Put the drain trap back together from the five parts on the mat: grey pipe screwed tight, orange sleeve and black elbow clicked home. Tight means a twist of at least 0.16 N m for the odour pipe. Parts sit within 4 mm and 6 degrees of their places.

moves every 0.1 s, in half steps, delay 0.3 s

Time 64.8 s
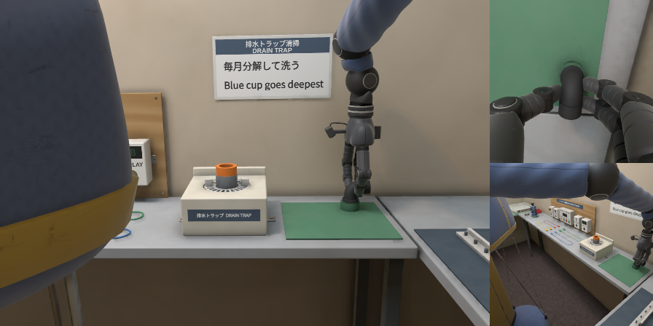C514 R568581498501600500504500600024t500477675i515524677m485524678e560456396

R447462492
R426458488
R412456485e494466501
R404454484e492464505
R398454483e489472507
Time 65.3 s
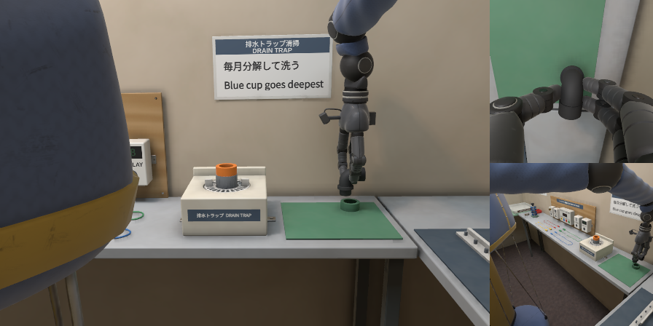C514 R563571497501600500504500600024t500477675i515524677m485524678e563449394

R398458483e485476510
R398464483498502502500e481482512
R396458485e472462517
R396462483e464448520
R393462481
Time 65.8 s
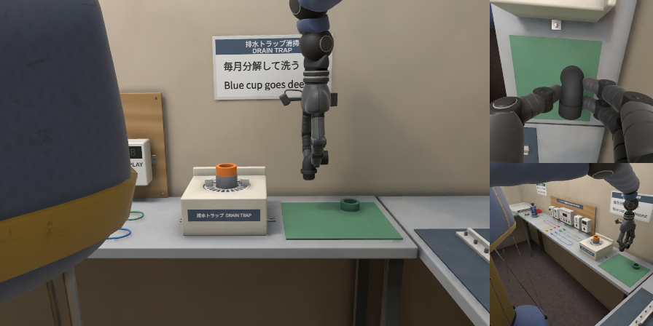C514 R538560493502600500504500600024t500477675i515524677m485524678e563439393

R393466481
R398470483
R402476484e466488520
R416482485e470490517
R434494489e475498515
